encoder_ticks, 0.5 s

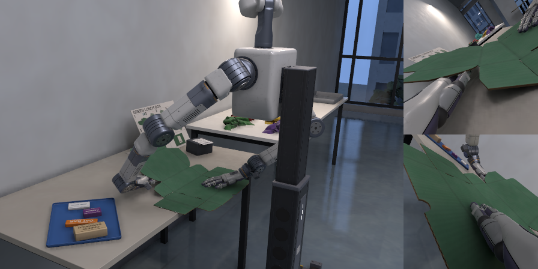R joints -33 22 -32 97 -37 -3 36, 231 -70 733, 25 18 -95, 76 57 31, 33, tips 56 104 75, 26 146 93, 4 157 97, -18 147 94, -40 122 86. L joints 48 27 -112 35 12 56 41, 514 166 757, 10 -45 -89, -19 87 -46, 29, tips 54 -104 75, 27 -141 100, 5 -153 102, -17 -144 97, -40 -123 85. Torso joints 849. Base. Camera -540 1512 1509, 48 -84 -26, -87 -50 3
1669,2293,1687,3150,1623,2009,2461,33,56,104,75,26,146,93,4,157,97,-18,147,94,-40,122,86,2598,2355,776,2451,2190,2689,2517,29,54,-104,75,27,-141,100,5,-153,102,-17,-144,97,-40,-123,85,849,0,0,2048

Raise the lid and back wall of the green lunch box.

1696,2314,1648,3143,1644,1961,2473,17,56,104,75,27,138,102,6,146,110,-17,138,104,-40,123,84,2734,2583,709,2928,2170,2465,2521,28,56,-105,73,27,-144,95,4,-154,101,-17,-144,97,-40,-123,85,850,0,0,2048
